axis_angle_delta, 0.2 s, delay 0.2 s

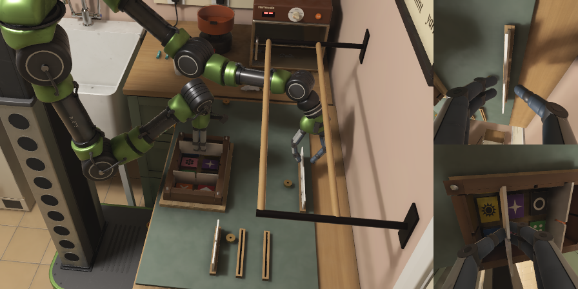R 418 -38 83, 0 -15 -99, 0 -99 15, 0, tips 0 -6 144, 12 8 147, -12 8 146. L 754 -58 88, -11 -34 -93, 99 -4 -10, 28, tips 0 23 145, 12 -22 147, -12 -22 147. Base. Camera 575 -1070 1091, -7 72 -69, 99 11 1

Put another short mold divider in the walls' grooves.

right position: 0.0 0.0 -1.8; thumb: 0.0 2.3 -1.4; index: 0.0 -2.2 -1.1; middle: 0.0 -2.1 -1.1
left position: 0.0 0.0 0.0; gripper: 2.8; thumb: 0.0 0.0 0.0; index: 0.0 0.0 0.0; middle: 0.0 0.0 0.0
base: 0.0 0.0 0.0
